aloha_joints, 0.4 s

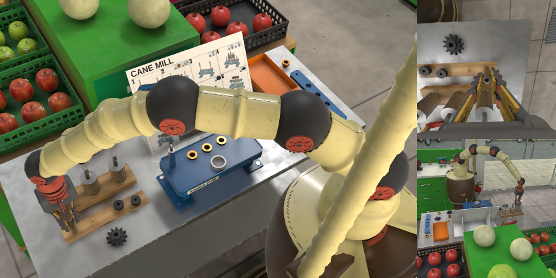R joints -51 55 21 58 0 45 52, 500 572 79, 0 0 -100, 3 100 0, 18. Torso joints 310. Base. Camera -171 591 1233, 48 -36 -80, -56 -83 3
[-0.884, 0.959, 0.370, 1.020, -0.003, 0.788, 0.915, 0.13, 0.310, 0.000, 0.000, 0.000]

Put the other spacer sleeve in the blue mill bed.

[-0.877, 0.851, 0.383, 1.099, -0.003, 0.804, 0.907, 0.00, 0.310, 0.000, 0.000, 0.000]
